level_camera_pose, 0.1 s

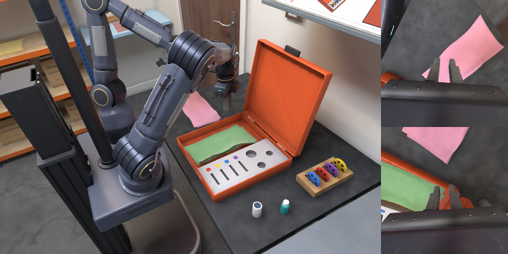R 85 632 849, 4 100 -1, 51 -1 86, 18. L -102 631 947, -3 100 1, 51 1 86, 18. Base. Camera 725, -7 65 76, 99 10 0
R521658462504600499551499586018 L474658487497600501551501586018 B500500500

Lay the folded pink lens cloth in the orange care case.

R519660465502600499564499577018 L477660495497600502564500577018
